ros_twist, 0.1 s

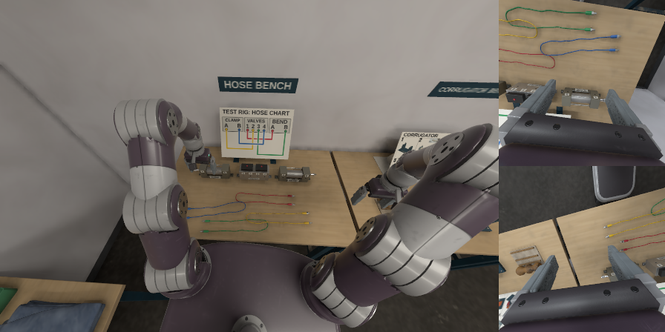R 350 -403 328, 0 0 -100, 0 100 0, 94. L 456 272 289, 0 0 -100, 0 100 0, 94. Base. Camera 22 6 900, 62 7 -78, 12 -99 0

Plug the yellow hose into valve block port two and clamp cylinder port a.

right_twist: {linear: {x: -0.005, y: -0.001, z: 0.001}, angular: {x: 0.00, y: 0.00, z: 0.00}}
right_gripper: {position: 0.094}
left_twist: {linear: {x: -0.005, y: -0.001, z: 0.002}, angular: {x: 0.00, y: 0.00, z: 0.00}}
left_gripper: {position: 0.094}
cmd_vel: {linear: {x: 0.183, y: -0.072}, angular: {z: 0.16}}
